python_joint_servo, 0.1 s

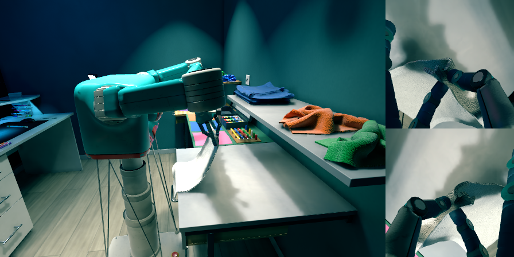R joints 92 53 -77 134 72 -86 -69, 390 -137 998, 42 1 -91, -90 16 -42, 2, tips 0 -7 123, 83 0 119, 0 9 122, -75 0 122. L joints 100 40 -82 126 -105 85 120, 389 71 996, 42 1 -91, 89 20 41, 3, tips 0 5 122, 75 0 122, 0 -12 121, -76 0 122. Torso joints 435. Base. Camera 267 -899 1298, 4 94 -33, 100 -5 -3
right.servo_j([1.599, 0.933, -1.336, 2.343, 1.256, -1.508, -1.210])
right.gripper.move(0.002)
right.move_thumb(0.000, -0.007, 0.123)
right.move_index(0.083, 0.000, 0.119)
right.move_middle(0.000, 0.009, 0.122)
right.move_ring(-0.075, 0.000, 0.122)
left.servo_j([1.742, 0.698, -1.432, 2.193, -1.839, 1.492, 2.088])
left.gripper.move(0.003)
left.move_thumb(0.000, 0.005, 0.122)
left.move_index(0.075, 0.000, 0.122)
left.move_middle(0.000, -0.012, 0.121)
left.move_ring(-0.076, 0.000, 0.122)
torso.move(0.435)
base.move(0.000, 0.000, 0.000)

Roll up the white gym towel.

right.servo_j([1.547, 0.915, -1.389, 2.310, 1.121, -1.479, -1.219])
right.gripper.move(0.000)
right.move_thumb(0.000, 0.020, 0.101)
right.move_index(0.085, 0.000, 0.117)
right.move_middle(0.000, -0.028, 0.088)
left.servo_j([1.699, 0.675, -1.486, 2.158, -1.959, 1.468, 2.086])
left.gripper.move(0.000)
left.move_thumb(0.000, -0.020, 0.100)
left.move_index(0.076, 0.000, 0.122)
left.move_middle(0.000, 0.022, 0.092)
